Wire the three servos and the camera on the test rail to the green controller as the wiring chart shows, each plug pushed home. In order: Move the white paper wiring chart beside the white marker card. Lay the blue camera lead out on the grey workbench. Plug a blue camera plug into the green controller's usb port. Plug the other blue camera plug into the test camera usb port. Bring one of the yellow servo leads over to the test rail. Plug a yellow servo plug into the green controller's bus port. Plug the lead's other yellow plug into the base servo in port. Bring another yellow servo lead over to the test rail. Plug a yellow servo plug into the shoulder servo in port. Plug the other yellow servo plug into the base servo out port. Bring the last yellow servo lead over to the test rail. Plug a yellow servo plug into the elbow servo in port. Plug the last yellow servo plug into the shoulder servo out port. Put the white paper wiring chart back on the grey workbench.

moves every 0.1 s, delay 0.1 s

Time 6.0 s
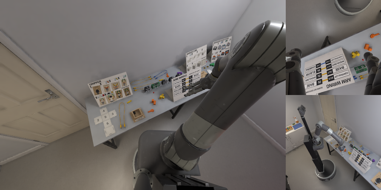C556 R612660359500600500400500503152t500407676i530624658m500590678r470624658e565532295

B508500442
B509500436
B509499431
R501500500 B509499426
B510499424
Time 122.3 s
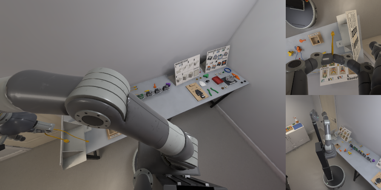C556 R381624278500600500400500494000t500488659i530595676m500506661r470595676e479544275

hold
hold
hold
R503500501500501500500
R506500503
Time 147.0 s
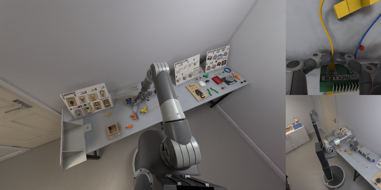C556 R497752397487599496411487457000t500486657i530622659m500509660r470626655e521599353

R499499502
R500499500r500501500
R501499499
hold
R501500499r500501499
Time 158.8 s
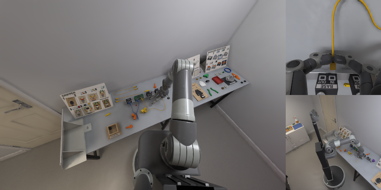C556 R551749405494600504409496459000t500486657i530626656m500509659r470626656e552595352

R492509510
R495506506501500501500
R498504504
hold
hold
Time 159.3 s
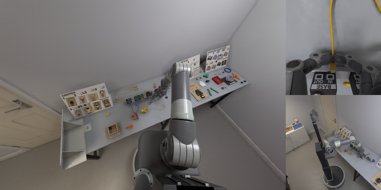C556 R548753409493600504409495459000t500486657i530626656m500509659r470626656e552600353

hold
R501498505497500500500
R502495510494501499500
R500495511
R497497508
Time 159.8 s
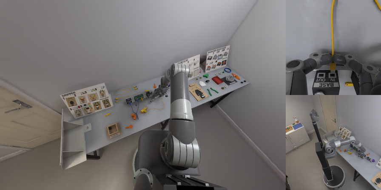C556 R549751412494600499409494460000t500486657i530626656m500509659r470626656e550602354

R498501504
R499503504500500500500
R498504504
R498503504e494506502
R498502503
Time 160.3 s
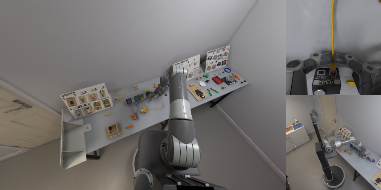C556 R547753414494600499409494460000t500486657i530626656m500509659r470626656e548605355

R498502503
R499501503
R499500502
R498498502500498500500
R497498502500497500500
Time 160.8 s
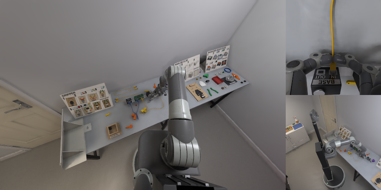C556 R547753415494600499409494458000t500486657i530626656m500509659r470626656e547606355

hold
hold
R496499503500499500500
R494499505500497500500
R494500507
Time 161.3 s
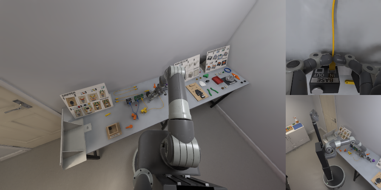C556 R546753416494600498410494456000t500486657i530626656m500509659r470626656e547607355

R494500509i500500499
R493499510
R493499510i500499500
R494499508r500502498
R495499507i500498502
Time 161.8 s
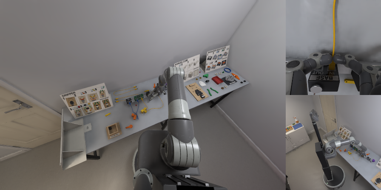C556 R545753418494600498411494455000t500486657i530625656m500509659r470626656e546608356

R496499504i500498502
R498499501
R500499499
R501500498
Rr500502498
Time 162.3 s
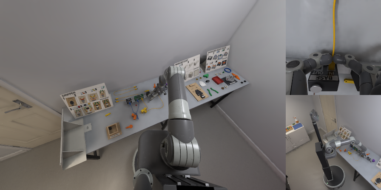C556 R546752417494600499411494455000t500486657i530623658m500509659r470627655e547607355

hold
hold
Rr500501499
hold
R501500499
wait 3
Rt500491501i500501500m500512501r500498502
R500500501t500489502m500515501
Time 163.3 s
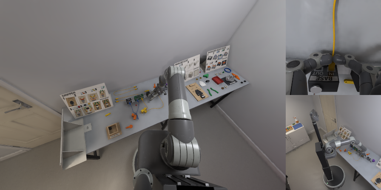C556 R546752417494600499411494455000t500487657i530623658m500509659r470627655e547607355

Rt500489501i500501500m500515501
R499500501t500496501m500505501
Rm500499501
Rt500501500m500497500
Rt500501500i500501499
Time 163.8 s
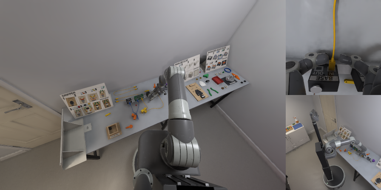C556 R545753417494600499411494455021t500477658i530624658m500521660r470625657e547607355

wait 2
R499499501
Ri500502498
R500500500
Rr500502498
Rr500499500
R500497499
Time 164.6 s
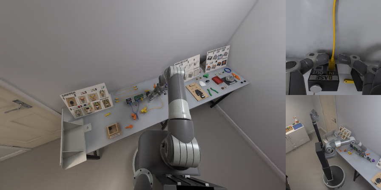C556 R545752417494600499411494455019t500478658i530623659m500520660r470625657e547607355

R501493498r500501499
R503486497r500503497
R504481496r500503497
R504478495r500504496
R504476495
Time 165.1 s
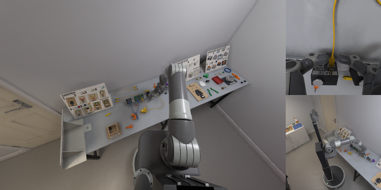C556 R546746416494600499411494455019t500478658i530623659m500520660r470620661e548599354

R503477496r500505496
R503482496r500505496
R502489497
R501495499r500501499
Rr500501499
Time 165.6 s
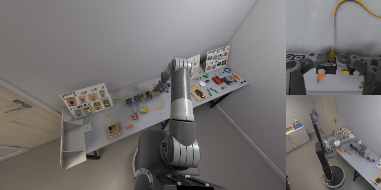C556 R548736414494600499411494455019t500478658i530623659m500520660r470624658e549591352

hold
hold
R497499499500503500500
R494499498500508500500
R488498496500516500500
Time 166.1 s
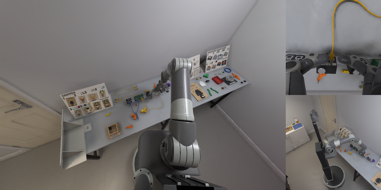C556 R547736413494600499408494460019t500478658i530623659m500520660r470623658e548590351

R483496493500523499500
R477495491500531499500
R472494490500537499500e462487495
R470494489499539499500e456490494
R470493490499540499500
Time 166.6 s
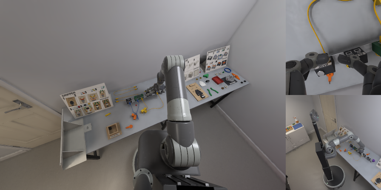C556 R534733409495600502402495520019t500478658i530623659m500520660r470623658e531584349

R470494490499540499500
R471493490499539499500
R470494489499539499500
R470494489499539499500
R470494489498540499500
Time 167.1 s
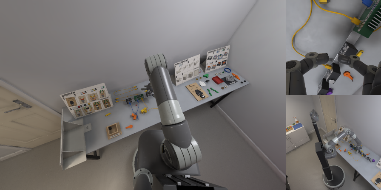C556 R518730403499600503444497583019t500478658i530623659m500520660r470623658e509581343

R470494490498540500500
R471495490499540500500e460505482
R472494490499539500500
R474494491499533500500
R479496493499527500500
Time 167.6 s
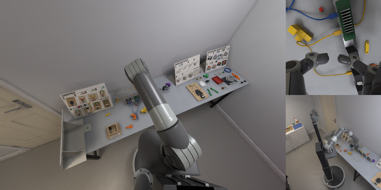C556 R502726397500600500514500599019t500478658i530623659m500520660r470623658e489583333

R487498495499519500500
R492498497500511500500
R497499499
R499500500500501500500
hold
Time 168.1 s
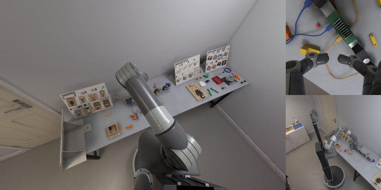C556 R498726396500600500534500594019t500478658i530623659m500520660r470623658e484584330

hold
hold
B508500500
B523500500
B538500500
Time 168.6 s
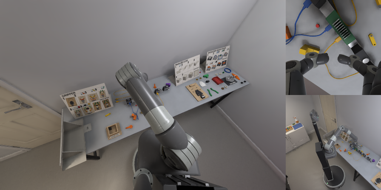C556 R498725397500600500534500594019t500478658i530623659m500520660r470623658e484584332

B548500500
B554500499
B554500499
B551500500
B541500500
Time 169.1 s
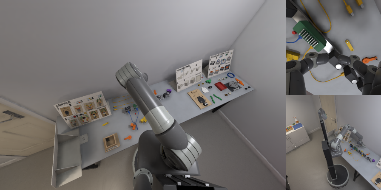C556 R498726395500600499534500594019t500478658i530623659m500520660r470623658e484584327

B528500500
B513500500
hold
hold
R495501498500499500500 B500500500
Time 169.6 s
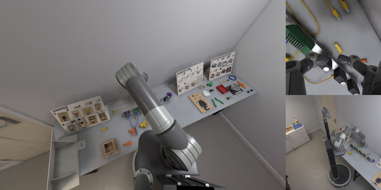C556 R498726396500600500534500594019t500478658i530623659m500520660r470623658e484584331

R488504497500497500500
R475506491500495500500
R462508486500492500500
R451511482500490500500
R445514480500489500500
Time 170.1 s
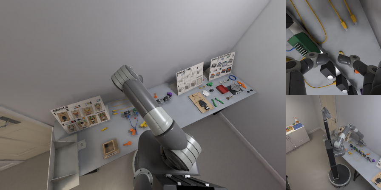C556 R481729390500600499523501597019t500478658i530623659m500520660r470623658e477586325

R442515479501488500500e472514478
R443514479501488500500
R448512481500489500500
R456510485500491501500
R470507490500494501500
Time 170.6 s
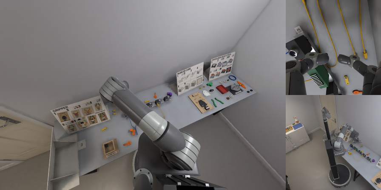C556 R453737379501600500502500600019t500478658i530623659m500520660r470623658e465594315

R483504493500496501500
R492501497
hold
hold
hold
hold
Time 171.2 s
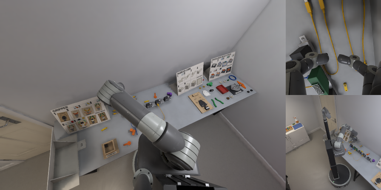C556 R448738377500600500498500600019t500478658i530623659m500520660r470623658e463595313

R499505499
R496510497501501500500
R493518495
R490524494500502500500
R491527494500502500500
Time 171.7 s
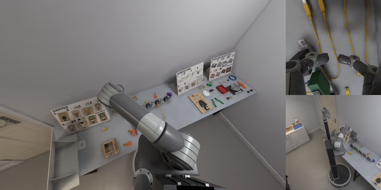C556 R445745376500600500500500600019t500478658i530623659m500520660r470623658e462601313

R492527496
R495524498501501500500
R498520499
R500517500e499516501
R501516500e500514501
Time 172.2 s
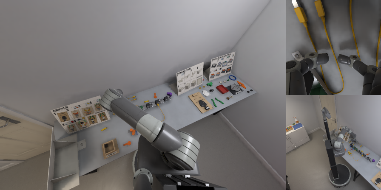C556 R442758374501600500502500600019t500478658i530623659m500520660r470623658e460612313

R500511500e500510501
R500506500
hold
R501502500
hold
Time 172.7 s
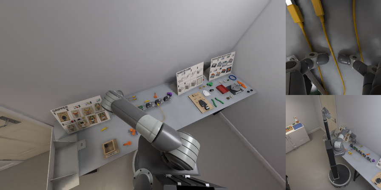C556 R442760374500600501502499600018t500478657i530623659m500520660r470623658e460615314

hold
Rt500504500i500502498m500495500
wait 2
Rt500503500m500495500
Rt500503501
Rm500496501
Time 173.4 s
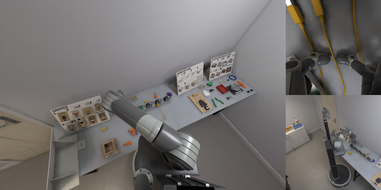C556 R442761374500600501502499600009t500482657i530622659m500514660r470623658e460615314

Rt500503501m500496501
Rt500504500m500495500
Rt500504500m500495500
Rt500504500m500495500
Rt500504500m500495500
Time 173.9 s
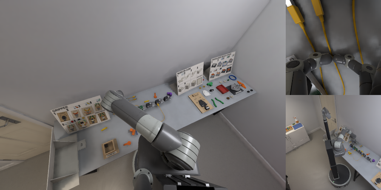C556 R442760374500600501502499600000t500486657i530622659m500508660r470623658e460615314

Rm500495500
Rt500499500m500499500
Rt500504498i500501499m500493496r500499500
Rt500508495i500497502m500488492r500496503
Rt500510494i500493505m500484490r500493506
Ri500492506r500493506
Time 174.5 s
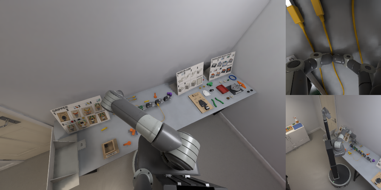C556 R442760375500600501502499600000t500487658i530620661m500506660r470618663e460615314

Ri500492506r500493505
Ri500493506r500493505
Ri500493505r500494504
Rt500510494r500492505
hold
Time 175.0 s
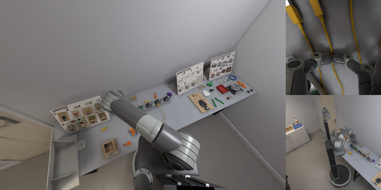C556 R442760375500600503502497600000t500487658i530614666m500506660r470614666e460614313

R500502497i500492505
R500500497i500492505r500492505
R500495497i500492505r500492505
R501487497i500492505r500492505
R501476498i500492505r500492505
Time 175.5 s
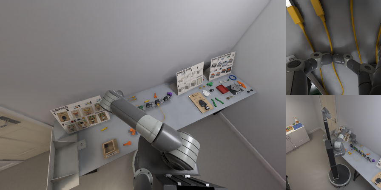C556 R442757374500600502502498600000t500487658i530607671m500506660r470606671e460612313

R500463500i500493504r500493504
R498453499
R495445496
R491439494i500497501r500498501e499457479
R488436491e499458475
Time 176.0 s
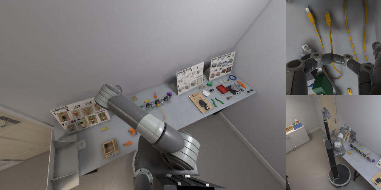C556 R440731373500600502502498600000t500487658i530600675m500506660r470599675e460590306

R484435489i500497501e501460473
R480435487i500497501r500499500e502463472
R478436485i500497501e503466471
R477436484r500499500e505469472
R476436484r500497501e507472474
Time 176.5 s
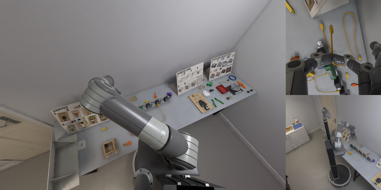C556 R431700366500600501502499600000t500487658i530595676m500506660r470597675e462570291

R476436485e508475477
R477436485e509477479
R479436486e510479482
R481435487e511481486
R484434489e512482489
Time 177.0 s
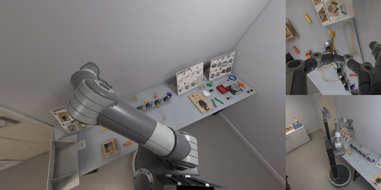C556 R419665358500600501502499600000t500487658i530595676m500506660r470595676e468556279

R488433492e513484493
R492433495e513485497
R496434497e512487500
R498437499e511490503
R499445499e509494505
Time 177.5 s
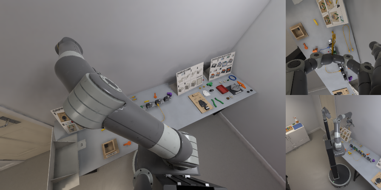C556 R414629355500600501502499600000t500487658i530595676m500506660r470595676e476548277

R500455500e506497506
R500466500e503499506
R500478500
R500488500
R500495500
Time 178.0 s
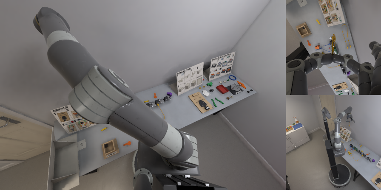C556 R414609355500600501502499600000t500487658i530595676m500506660r470595676e478547279

hold
hold
hold
hold
hold
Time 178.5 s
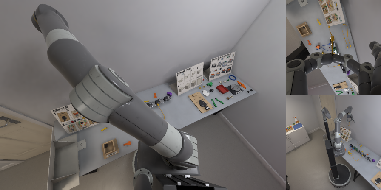C556 R414609355500600501502499600000t500487658i530595676m500506660r470595676e478547279

hold
hold
hold
hold
hold
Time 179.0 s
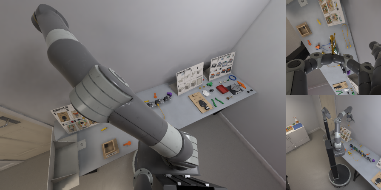C556 R414609355500600501502499600000t500487658i530595676m500506660r470595676e478547279

hold
hold
hold
hold
hold
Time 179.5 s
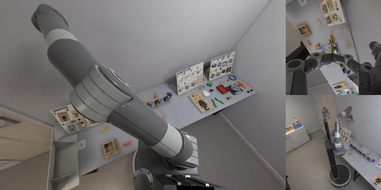C556 R414609355500600501502499600000t500487658i530595676m500506660r470595676e478547279

hold
hold
hold
hold
hold
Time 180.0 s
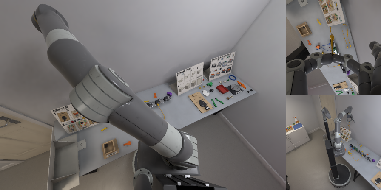C556 R414609355500600501502499600000t500487658i530595676m500506660r470595676e478547279

hold
hold
hold
hold
hold
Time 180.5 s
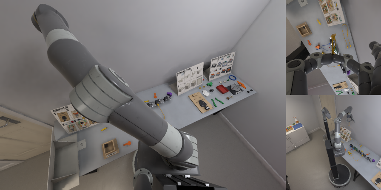C556 R414609355500600501502499600000t500487658i530595676m500506660r470595676e478547279

hold
hold
hold
hold
hold
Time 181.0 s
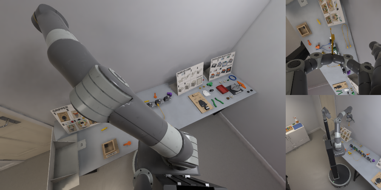C556 R414609355500600501502499600000t500487658i530595676m500506660r470595676e478547279

hold
hold
hold
hold
hold
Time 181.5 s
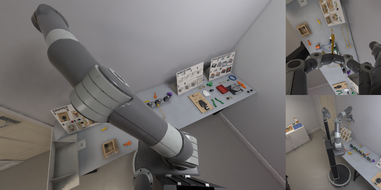C556 R414609355500600501502499600000t500487658i530595676m500506660r470595676e478547279

hold
hold
hold
hold
hold
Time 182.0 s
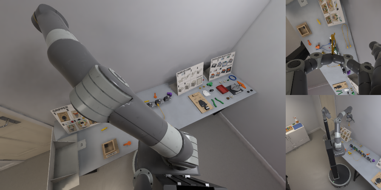C556 R414609355500600501502499600000t500487658i530595676m500506660r470595676e478547279

hold
hold
hold
hold
hold
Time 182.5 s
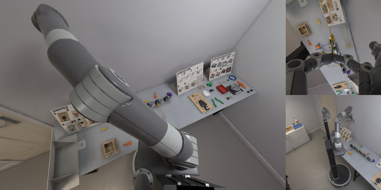C556 R414609355500600501502499600000t500487658i530595676m500506660r470595676e478547279

hold
hold
hold
hold
hold
